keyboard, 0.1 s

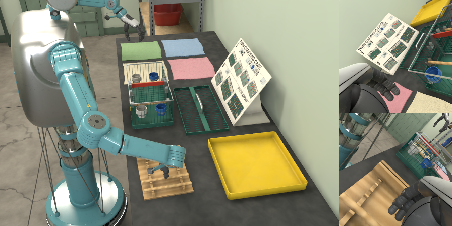R -24 989 928, -1 100 6, -21 -6 98, 26, tips 15 26 124, 21 67 125, 4 68 125. L -199 812 1764, 8 100 -3, -94 9 32, 56, tips 15 -12 125, 21 -82 126, 4 -82 126. Base. Camera 1855, 0 60 80, 100 1 0

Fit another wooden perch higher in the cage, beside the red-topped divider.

R> f1 x1 L> x1
